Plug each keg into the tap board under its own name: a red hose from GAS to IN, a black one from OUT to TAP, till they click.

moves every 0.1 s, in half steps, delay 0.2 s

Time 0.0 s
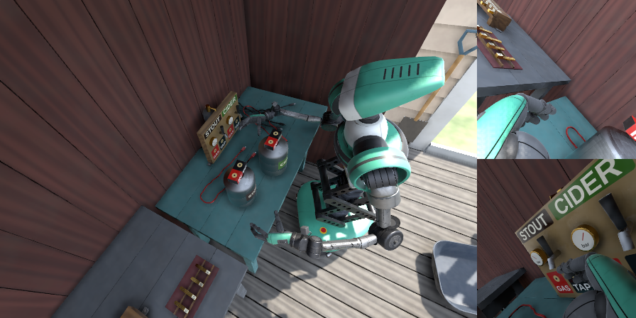C554 R490752480464520409408475531096t515488623i521606624m504606625r487607622l472604602e609762493 L501739341458523588590499543096t515512623i521394624m504394625r487393622l472396602e623755323

hold
Rm500498500
Ri498500500m500481499r500489501l500498501
Ri496500500m500456485r500458494l502476507
Ri495500500m502444462r502436467l506446496
Rm502458456r503448447l507438468
Ri498500500m502481468r502475456l504461454
Rl502488462
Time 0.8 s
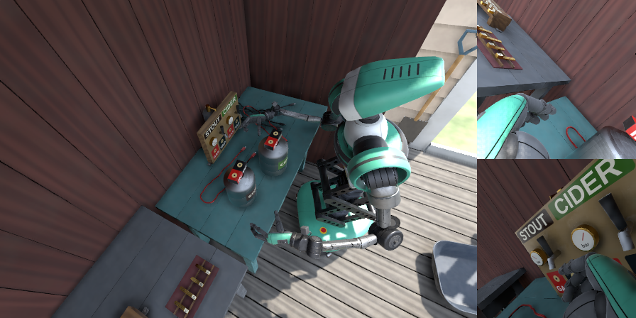C554 R490752480464520409408475531073t515488623i516605624m505548592r489543592l477551599e609762493 L501739341458523588590499543096t515512623i521394624m504394625r487393622l472396602e623755323

Rm500499493
Rm500500495r500501495l501501494
Rr500500498l500500498 Lm500502500
Rr500500498 Li498500500m500519499r500511501l500502501
Rr500500498 Li496500500m500544485r500542494l502524507
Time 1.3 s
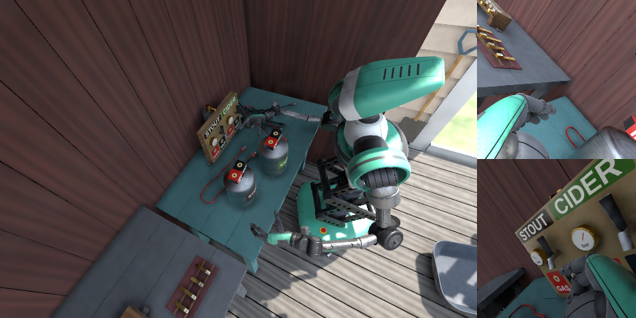C554 R490752480464520409408475531072t515488623i516605624m506544575r490540568l479539560e609762493 L501739341458523588590499543096t515512623i521394624m504394625r487393622l472396602e623755323

Rr500500498 Li495500500m502556462r502564467l506554496
Rr500501499 Lm502542456r503552448l507562468
Rr500501499 Li498500500m502519468r502525456l504539454
Ll502512462
Lm500501494r500500495
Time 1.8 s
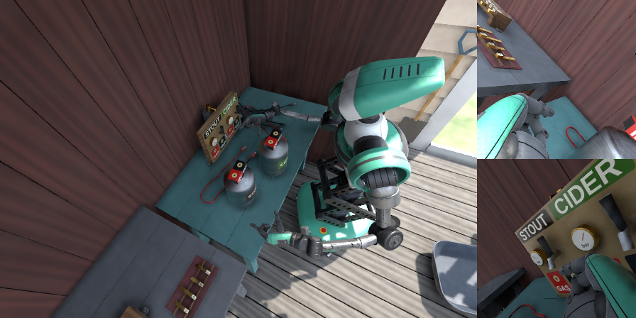C554 R490752480464520409408475531072t515488623i516605624m506544574r490540566l478539560e609762493 L501739341458523588590499543072t515512623i516396624m506456582r490460575l478462577e623755323

Li499501500m500500495r500499495l501499494
R501480498502498501500t500506501i499495501 L500480500499500502500t500494501i499506501l500500498
R503450497505498504500t500511501i499489501 L498450499493500505500t500489501i500511501
R507414495515492513500t500511501i500488501 L496414499480502512500t500488501i500514499
R509388492527486523500t500511500i500487496 L494388498465502523500t500489499i500513493
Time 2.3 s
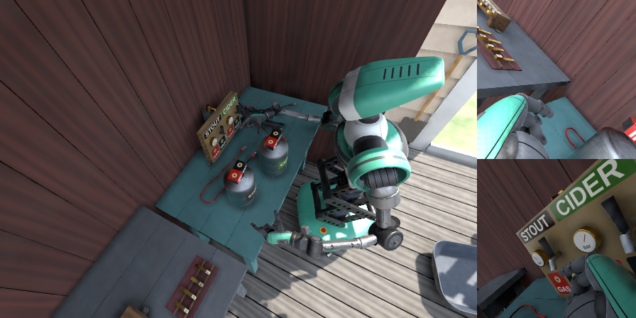C554 R490748479464520409408474530063t515493624i515600625m506544574r490540566l478539560e609761494 L501735340458524587590501543063t515507624i515401625m506456574r490460567l479461560e622754321

R512370489539482531500t500511494i500487488 L493374496454502529500t500489493i500513485
R512366486542484534500t500512487i501487483 L491374498449502532500t500487486i501512485
R516364485545488533500t500511484i501490487 L491376498447502534500t500489484i501510490
R517366483547492535500t501509487i502490493 L491380498449502535500t501491488i502510496
R518366482547498535500t501511493i501490498 L494386498450504534500t501489494i501509499
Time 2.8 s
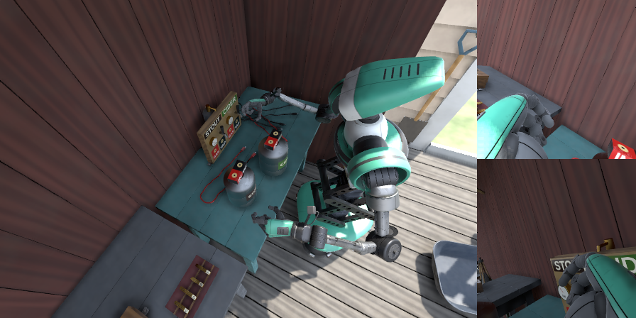C554 R493718477468541415416446506033t516512613i516578609m506544574r490540566l478539560e601754507 L498706339451545575586537534032t516487612i516423609m506457574r490460567l478461560e611746308

R520368480545502533500t501510497i500495499 L494388498449504532500t501490498i501506500
R521368481544510532500t500505499i500496500 L491392498449502532500t500497499i500502499r500500499
R523368480544514532500t500501500 L493392499449502535500t501491497i502510495m500500498r500500497l501500498
R524370478541520532500 L493396499450502534500t500501500i500501500m501500500r500500499l501500500
R524370478538524533500t500501500 L494400498450502534500t501498501m500500501
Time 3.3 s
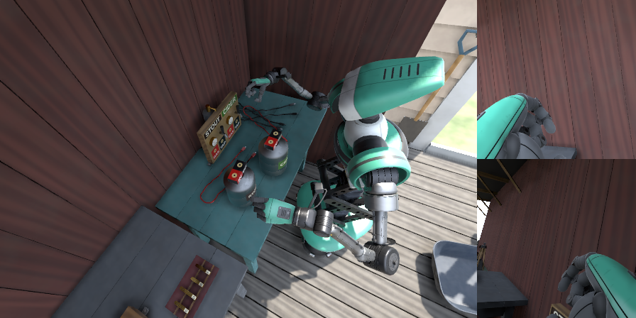C554 R497685473450560438435426482018t516523606i517569607m506544574r490540566l478539560e590739521 L496679338438558552571570506016t517476606i517433607m506457574r490460566l479461559e599729295

R521386481529526530500i500498499 L494412498456502530500t500496499i500503499m500499500l500499500
R517406483519524524500t501506498i501493498m500500498r500500498l501500498 L497430497464502524500t500499501i499498501m500500501r500500501l500500501
R512440489511516515500t500501500i500499500m501500500r501500500l501500500 L497456500477502515500
R504472495t501506499i501496499m500500499r500500499l500500499 L498478499t500503501i499496502m500500501
R500494500t500499501i499503501m500500501r500500501l500500501
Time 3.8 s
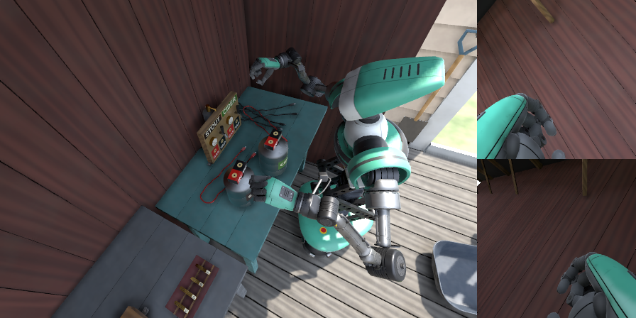C554 R501659470427558464448419475012t517527605i518564606m506543573r490540565l479539559e582721529 L494659337425558532553581478013t517472606i517434608m506457574r490460566l479461560e594712288

L500500500
Rm500500501
R503492500t500499500 L502494501
R503476500500500503500i500501500e507478501 L504476501502500501500e496488505
R504458501e516454503 L506458500e491476508
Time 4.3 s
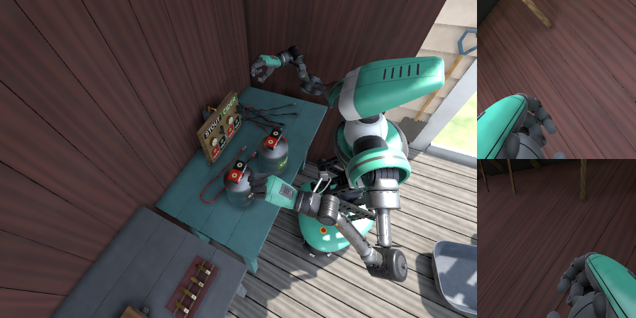C554 R501658469426558465448418475014t517526606i517567607m506543574r490540566l479539560e581720529 L494658337425558532553582477015t517474606i517432608m506456575r490460566l479461560e594711288

R504444501e519438506 L506442500e489462509
R504446498e515440505 L503448500e491458508
R500450500e511442502 L500452500e492458506
R496460502e514450502 L496462499e493466508
R494474500e517460502 L494472500e492476512
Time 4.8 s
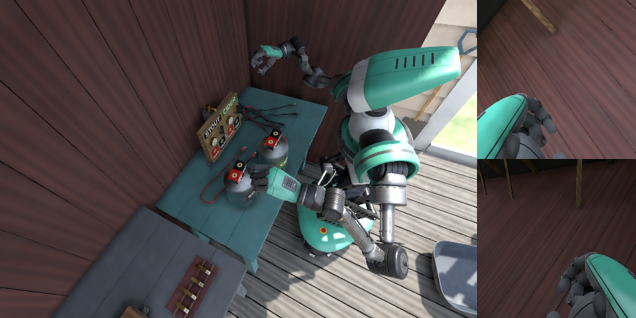C554 R502645469425557465449418475014t517526606i517568607m506543574r490540566l479539560e585706530 L495645337425557533552582478015t517474606i517432608m506456575r490460566l479461560e592702290

R494488500498500499500e518472500 L494486500e491490513
L497498500e494502510
L499504502498500499500e496504505
hold
hold
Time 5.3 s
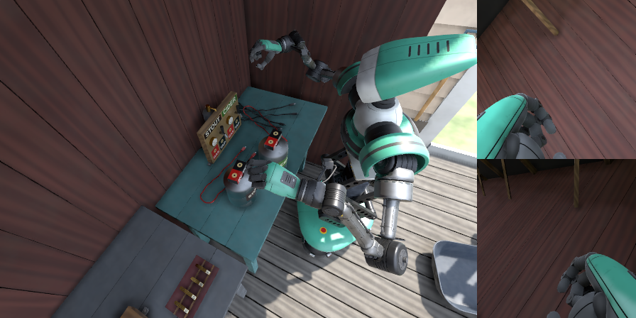C554 R501642470426557465448418476014t517526606i517568607m506543574r490540566l479539560e588700530 L494642337425557532553582477015t517474606i517432608m506456575r490460566l479461560e590700292

hold
B500500497
B500501491
B499503484
B499504476
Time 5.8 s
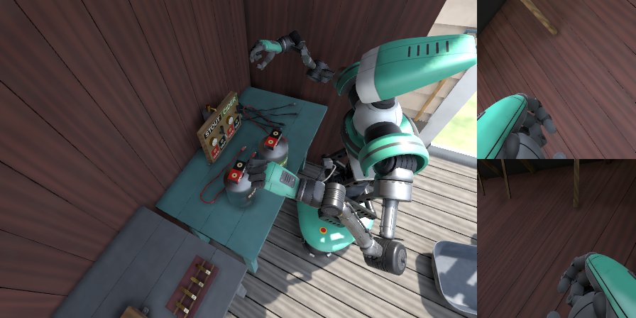C554 R502642471426557465448418476014t517526606i517568607m506543574r490540566l479539560e589700531 L493642338425558533553582477015t517474606i517432608m506456575r490460566l479461560e589700292

B499505468
B499506460
R500500500 B499507454
B499508447
B499509441
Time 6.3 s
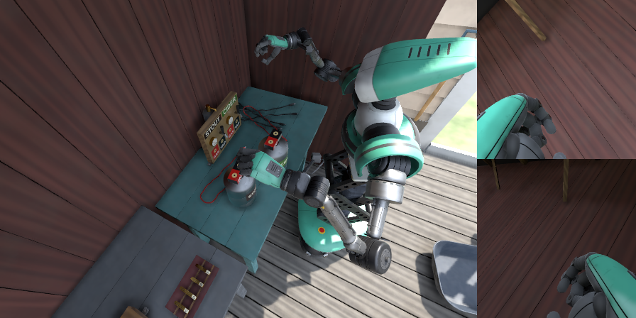C554 R510642482422557474446418482014t517526606i517568607m506543574r490540566l479539560e603700531 L486642351430558542549582471015t517474606i517432608m506456575r490460566l479461560e575700294

B499510435
B499511430
B499512425
B498513421
B498513418
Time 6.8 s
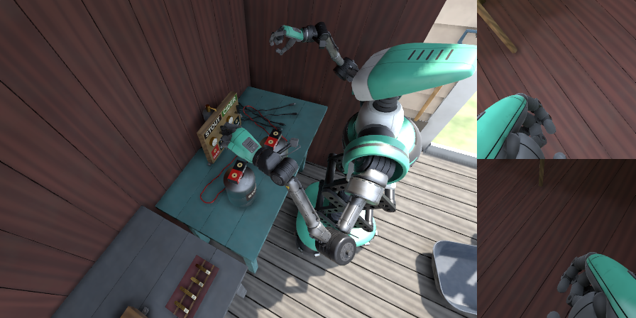C554 R529642501418557493443418496014t517526606i517568607m506543574r490540566l479539560e631700527 L475642379441558557541582460015t517474606i517432608m506456575r490460566l479461560e549700303

B498513415
B499513412
B499514411
B499514410
B499514410
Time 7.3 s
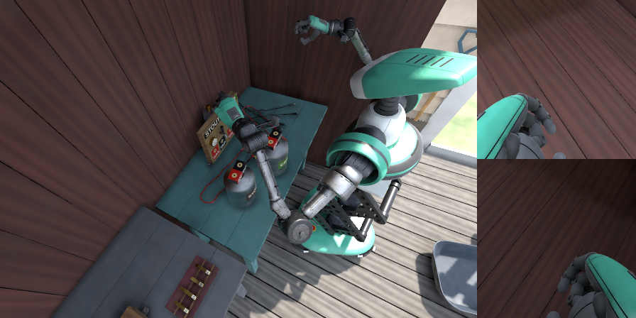C554 R560642518420557518444418513014t517526606i517568607m506543574r490540566l479539560e665700512 L472642418461558572527582449015t517474606i517432608m506456575r490460566l479461560e520700323

B498514410
B498514412
B498514413
B499513416
B499512419
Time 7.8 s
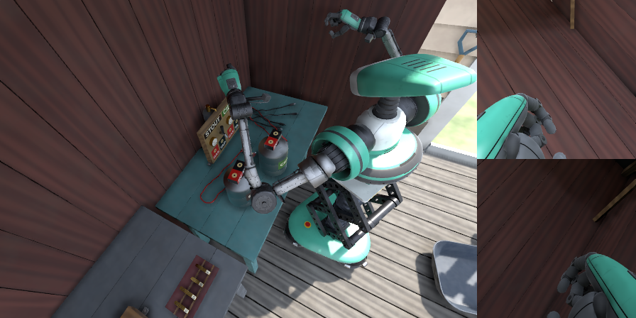C554 R595642525429557542451418529014t517526606i517568607m506543574r490540566l479539560e694700487 L481642457485558580510582443015t517474606i517432608m506456575r490460566l479461560e497700352

B499512424
B499512428
B499511433
B499509438
B498508444
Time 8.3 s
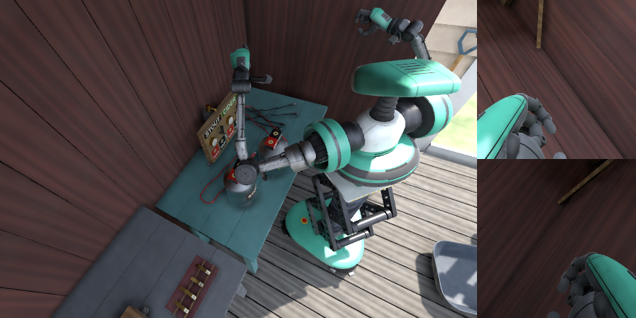C554 R626642523443557559461418541014t517526606i517568607m506543574r490540566l479539560e711700460 L498642487507558581495582443015t517474606i517432608m506456575r490460566l479461560e486700382

B499507450
B499507457
B499506464
B499505472
B500503480
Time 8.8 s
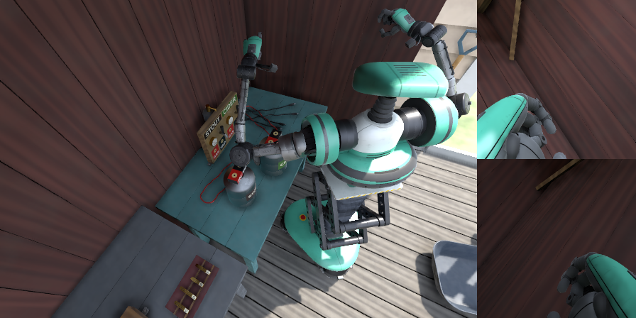C554 R645642517454557568468418547014t517526606i517568607m506543574r490540566l479539560e718700440 L513642504520558579485582444015t517474606i517432608m506456575r490460566l479461560e483700402

B500502488
hold
hold
hold
hold
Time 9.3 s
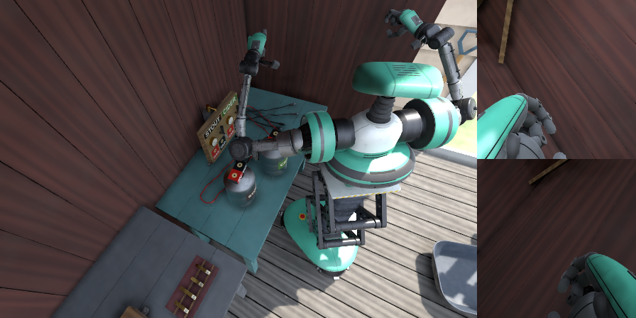C554 R649642515457557570470418549014t517526606i517568607m506543574r490540566l479539560e719700436 L516642507524558578483582445015t517474606i517432608m506456575r490460566l479461560e482700407

hold
L502500501
L505504510492492501500
L507512519483484498500
L508540525470472498500
L505574528460464497500
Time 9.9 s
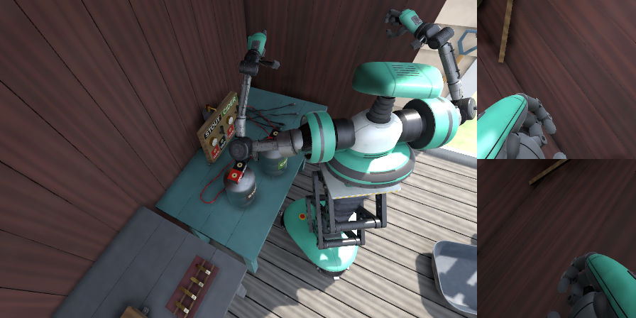C554 R649642515457557570470418549014t517526606i517568607m506543574r490540566l479539560e719700436 L517643508521560577485580441015t517474606i517432608m506456575r490460566l479461560e481695406

L499602526457456498500
L492614519459454496500
L488622508463456494500
L482624500466460494500
L477626490470462495500
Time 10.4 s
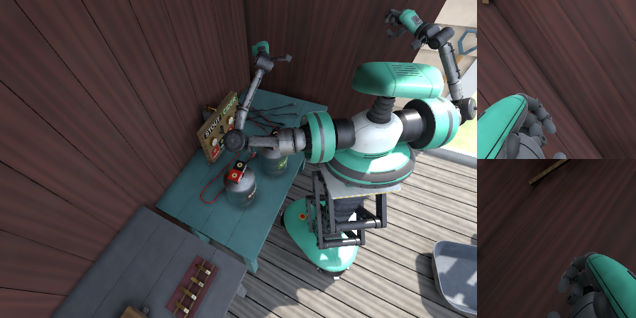C554 R649642515457557570470418549014t517526606i517568607m506543574r490540566l479539560e719700436 L516666514501583556512556418015t517474606i517432608m506456575r490460566l479461560e479685406

L472624484473464495500
L467622474475468495500
L462620470478470492500
L457616464481472492500
L457612458484474491500
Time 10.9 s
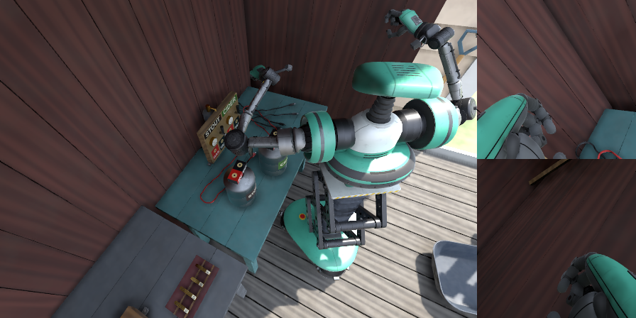C554 R649642515456557570470418549014t517526606i517568607m506543574r490540566l479539560e719700436 L508698509491594533541533415015t517474606i517432608m506456575r490460566l479461560e478686402

Re500500500 L454608453487476491500e496388462
L452606448489478491500e504392474
L447604444491480489500e508414478
L447604442493482489500e509440484
L444602439495482488500e509458492
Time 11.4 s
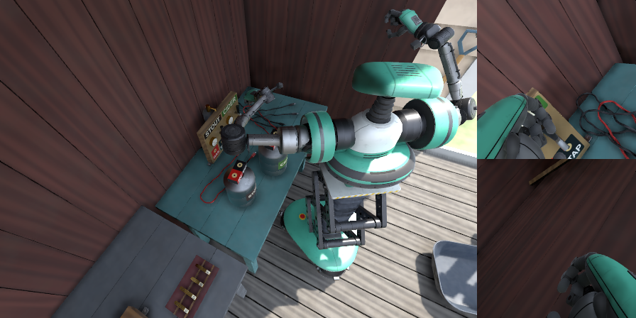C554 R649642515456557570470418549014t517526606i517568607m506543574r490540566l479539560e719700436 L497727497494598520561519423015t517474606i517432608m506456575r490460566l479461560e478663393

L444598436495484488500
L442598432496488486500
L442598432499490486500
L442596432502490486500
L448596435503492484500
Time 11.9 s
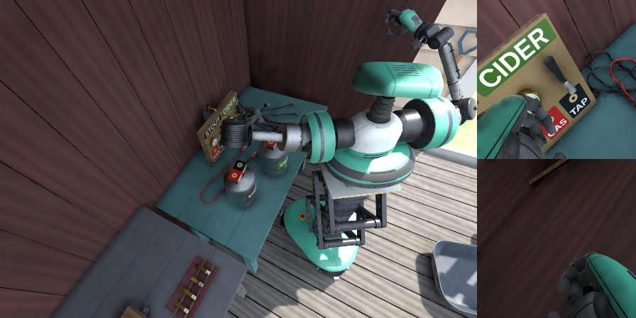C554 R649642515456557570470418549014t517526606i517568607m506543574r490540566l479539560e719700436 L483753481503599515572509431015t517474606i517432608m506456575r490460566l479461560e479657391

L459588449503494484500
L473574467503496484500
L486544485
hold
hold
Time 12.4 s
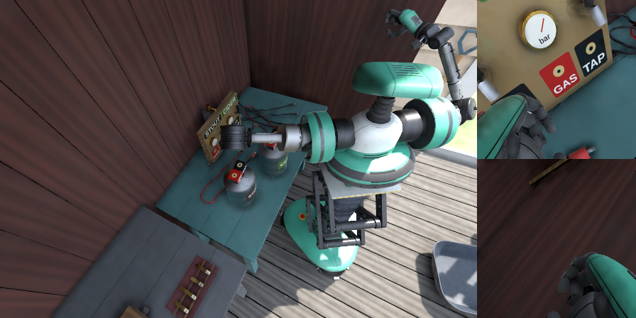C554 R649642515456557570470418549014t517526606i517568607m506543574r490540566l479539560e719700436 L473775468516597518576500435015t517474606i517432608m506456575r490460566l479461560e478663389

hold
L501498498500500500500
hold
L506508502
L518522507
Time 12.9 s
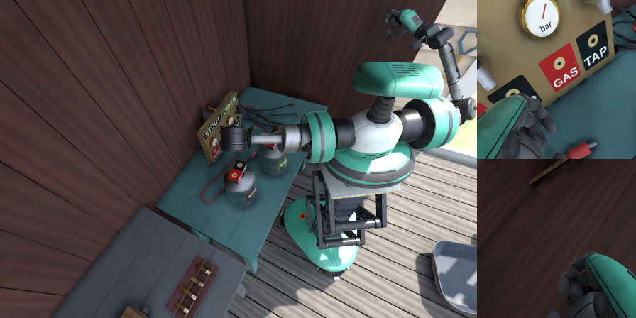C554 R649642515457557570470418549014t517526606i517568607m506543574r490540566l479539560e719700436 L473775468516597518576500435015t517474606i517432608m506456575r490460566l479461560e478663389

L522534508500498500500
L515536505
L504530501
L500522500
L498512499
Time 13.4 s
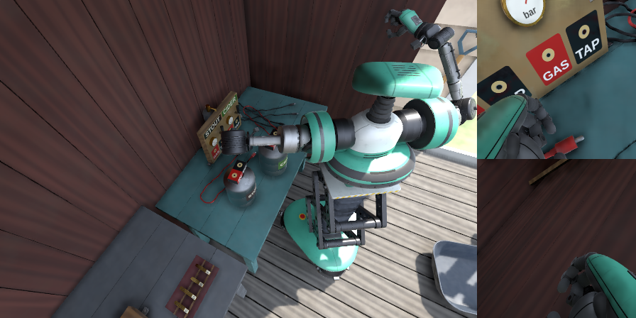C554 R649642515457557570470418549014t517526606i517568607m506543574r490540566l479539560e719700436 L476782469516597518577500436015t517474606i517432608m506456575r490460566l479461560e477671391

hold
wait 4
L502502501
L502506501
L502508501
L500508500t500497500i500503500
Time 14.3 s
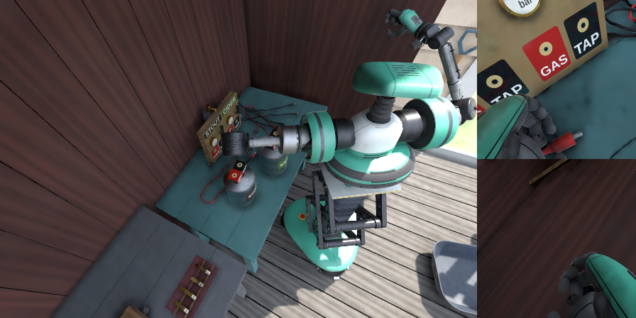C554 R649642515457557570470418549014t517526606i517568607m506543574r490540566l479539560e719700436 L476784469516597519577500436015t517474606i517432608m506456575r490460566l479461560e477673391

Lt501495500i501505500
Li501505500
Lt500497500i501506500
Li501505500
Lt500499500i501505500
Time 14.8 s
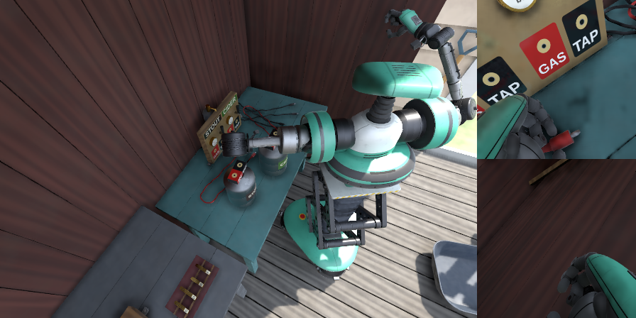C554 R649642515457557570470418549014t517526606i517568607m506543574r490540566l479539560e719700436 L476786469515597519577500436008t518469606i518437608m506456575r490460566l479461560e477674392

Lt500498500i500506500
L500500500i499500500
L502504501t501492496i501508495m500500498r500500498l500500498
L500506500t502484491i504515489m500500497r500500497
L500506500t503478486i505521484m500500497l501500497
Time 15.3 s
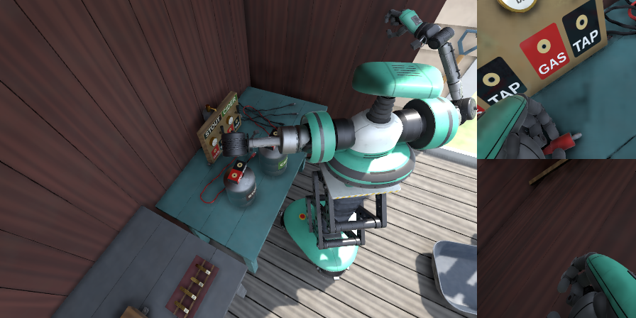C554 R649642515457557570470418549014t517526606i517568607m506543574r490540566l479539560e719700436 L476785470515597519577500436005t517468607i518441609m506456575r490460566l479461560e477674392

Li505521485m500500497r500500497l501499497
L500506500t502477486i505522485m500500497r500500497
Lm500500497r500500497l501500498
Lt502477485m500500497r500500497l500500498
hold
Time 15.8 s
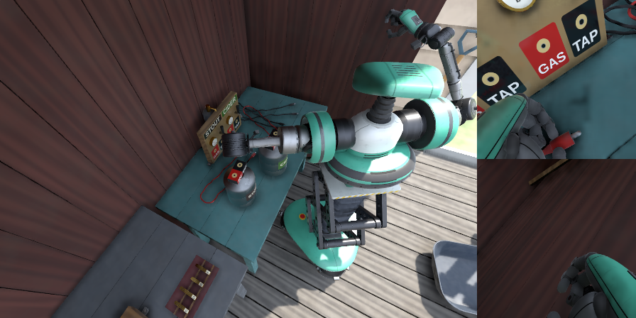C554 R649642515456557570470418548014t517526606i517568607m506543574r490540566l479539560e719700436 L476786470515597519577500436004t518468607i518441608m506456570r490460562l479460556e477675392

L501506498m500500497r500499497l500500498
hold
Lm500500497r500499498l500499498
hold
hold
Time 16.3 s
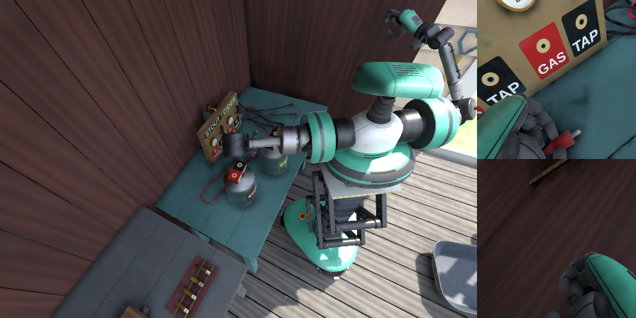C554 R649642515456557570470418549014t517526606i517568607m506543574r490540566l479539560e719700436 L476786470515597519577500436004t519468607i518441608m506456565r490459558l479460553e477675392

L500488497t501477484i505522485m500499498r500499499l500499499
L502476491498496496500
L499468483493480486500t501476483i505523484
L497468473488464474500r499499499
L492472467485452466500
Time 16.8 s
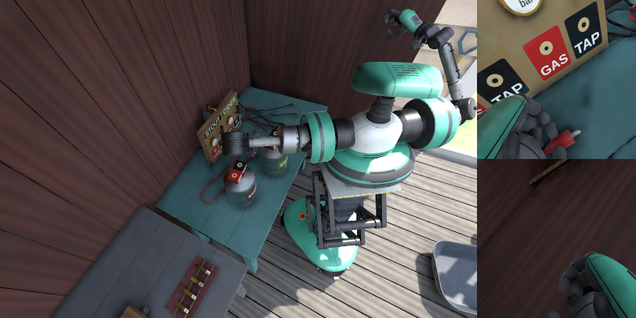C554 R649642515457557570470418549014t517526606i517568607m506543574r490540566l479539560e719700436 L477782468518597518580496440004t519467607i518441609m506455563r490458557l478458551e477670391

L490480465487450463500
L487484466489448464500
L486486467492446464500
L485486469493444465500
L483486467496444465500
